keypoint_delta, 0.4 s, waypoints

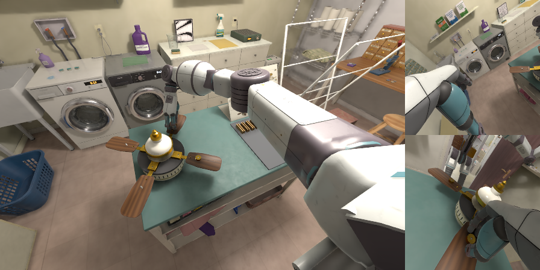R -158 565 631, -3 100 -1, -17 -2 -99, 30, tips 21 33 153, 34 83 155, 9 83 154. L -591 127 59, 0 100 0, 42 0 -91, 119, tips 21 14 152, 30 -130 154, 6 -130 154. Base. Head -25 46. Camera 685, 0 72 69, 100 0 0

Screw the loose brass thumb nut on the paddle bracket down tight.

R497499500503499503512500502t500499500i501501500m500501500 L501499500500501500500501500 B500500500 E500500
